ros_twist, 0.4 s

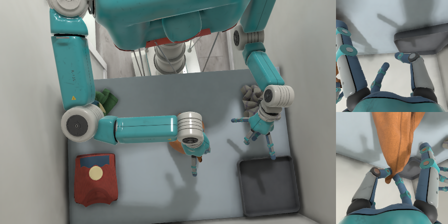R 490 -15 1014, 34 13 -93, 34 91 25, 1, tips 0 -6 121, 76 0 122, 0 8 122, -75 0 122. L 494 187 947, 55 -31 -77, -20 85 -48, 22, tips 0 17 123, 96 0 109, 0 -18 123, -96 0 109. Base. Camera 456 -111 1932, -13 3 -99, 22 98 0

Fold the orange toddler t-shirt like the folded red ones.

right_twist: {linear: {x: 0.010, y: -0.041, z: 0.073}, angular: {x: 0.19, y: -0.22, z: -0.51}}
right_gripper: {position: 0.000}
right_thumb: {thumb_x: 0.000, thumb_y: 0.000, thumb_z: 0.000}
right_index: {index_x: 0.000, index_y: 0.000, index_z: 0.000}
right_middle: {middle_x: 0.000, middle_y: 0.000, middle_z: 0.000}
right_ring: {ring_x: 0.000, ring_y: 0.000, ring_z: 0.000}
left_twist: {linear: {x: 0.000, y: 0.000, z: 0.000}, angular: {x: 0.00, y: 0.00, z: 0.00}}
left_gripper: {position: 0.022}
left_thumb: {thumb_x: 0.000, thumb_y: 0.000, thumb_z: 0.000}
left_index: {index_x: 0.000, index_y: 0.000, index_z: 0.000}
left_middle: {middle_x: 0.000, middle_y: 0.000, middle_z: 0.000}
left_ring: {ring_x: 0.000, ring_y: 0.000, ring_z: 0.000}
cmd_vel: {linear: {x: 0.000, y: 0.000}, angular: {z: 0.000}}
